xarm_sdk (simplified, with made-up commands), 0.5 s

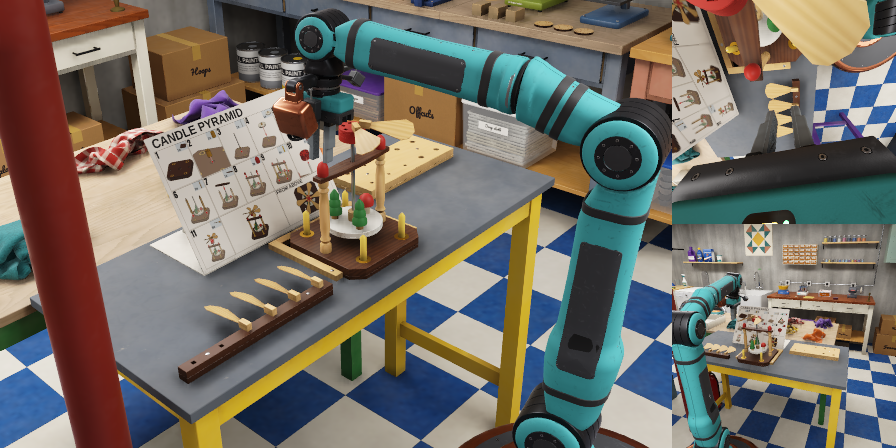R 538 131 275, -1 10 -100, -99 -15 0, 21. Base. Camera -463 1129 904, 61 -63 -48, -73 -68 -3
arm.set_servo_cartesian([537.9, 131.0, 275.5, -179.9, 5.5, -81.6])
arm.set_gripper_position(160)
base.move(0.0, 0.0, 0.0)

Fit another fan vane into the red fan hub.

arm.set_servo_cartesian([526.3, 195.3, 231.8, -179.5, 7.6, -105.2])
arm.set_gripper_position(183)
base.move(-0.2, -0.1, 0.0)
